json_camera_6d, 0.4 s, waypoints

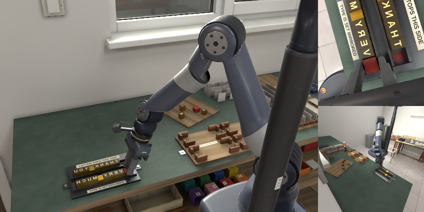R -105 213 1008, -35 87 35, -38 -47 80, 31. Base. Camera 728, 1 -86 -50
{"arm": {"position": [-0.105, 0.213, 1.008], "rotation": [-0.858, -0.146, -0.492, -0.377, -0.470, 0.798], "gripper": 0.031}, "base": [0.000, 0.000, 0.000]}

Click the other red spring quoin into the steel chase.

{"arm": {"position": [-0.101, 0.193, 1.002], "rotation": [-0.861, -0.141, -0.488, -0.377, -0.466, 0.800], "gripper": 0.031}, "base": [0.000, 0.000, 0.000]}
